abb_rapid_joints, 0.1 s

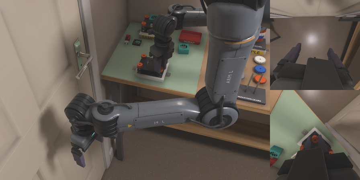R joints -10 4 -17 100 -58 -89 -83, 300 -101 64, 0 0 -100, 37 93 0, 24. L joints -10 -6 31 101 -27 -90 -4, 330 380 70, 0 0 -100, 0 -100 0, 94. Torso joints 786. Base. Camera -23 729 852, 33 -61 -72, -88 -47 0
T_ROB_R: MoveAbsJ [-9.9,4.1,-17.1,100.0,-57.9,-88.8,-82.8], vmax, fine, tool0;
T_ROB_R: g_MoveTo 23.9;
T_ROB_L: MoveAbsJ [-9.6,-5.8,30.7,101.3,-26.9,-90.1,-4.3], vmax, fine, tool0;
T_ROB_L: g_MoveTo 94.0;
Set_torso [785.7];
Set_base [0.0,0.0,0.0];

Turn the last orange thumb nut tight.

T_ROB_R: MoveAbsJ [-11.8,5.0,-19.0,101.9,-44.2,-88.7,-65.5], vmax, fine, tool0;
T_ROB_R: g_MoveTo 19.0;
Set_base [0.1,0.0,0.0];
